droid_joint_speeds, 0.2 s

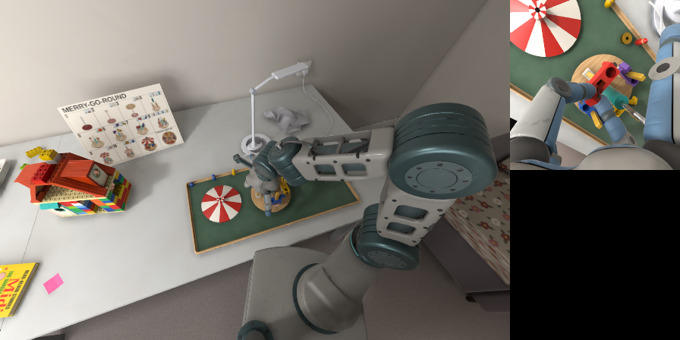R joints 41 -113 9 125 17 32 127, 379 206 910, 30 13 -95, 41 -91 1, 4, tips 0 -12 157, 109 0 151, 0 12 157, -109 0 151. Torso joints 565. Base. Head 8 55. Camera 11 173 1526, 57 8 -82, 14 -99 0

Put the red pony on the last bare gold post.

[0.00, 0.02, 0.27, 0.11, -0.06, -0.36, 0.11, 1.00, 0.000, 0.000, 0.000, 0.000, 0.000, 0.000, 0.000, 0.000, 0.000, 0.000, 0.000, 0.000, 0.000, 0.000, 0.000, 0.00, 0.00, 0.00]
